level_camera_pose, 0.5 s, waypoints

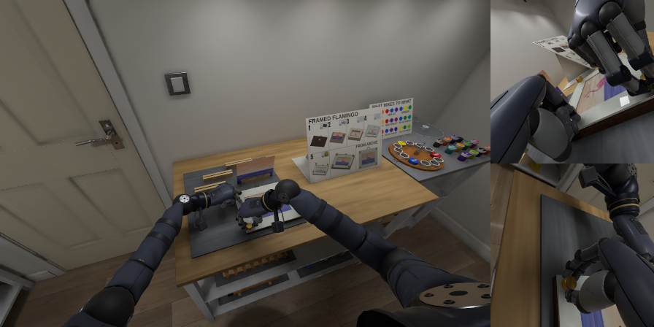R 15 603 345, 0 100 0, -98 0 19, 11, tips 8 34 123, 25 58 125, 7 62 125, -10 40 59, -21 39 54. L -26 610 457, 53 80 29, -70 61 -37, 0, tips 21 -44 80, 17 -50 125, 6 -43 75, -10 -40 66, -22 -39 60. Base. Camera 647, 0 66 75, 100 0 0
R504651336500600500402500519011t500500500i500500500m500500500r500500500l500500500 L493652364553580529430561463000t500500500i500500500m500500500r500500500l500500500 B500500500

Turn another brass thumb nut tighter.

R504651337499600500404499528000t514530487i497489496m498485493r499502497l500500498 L493657364552581527428559462000i501511496l500500501
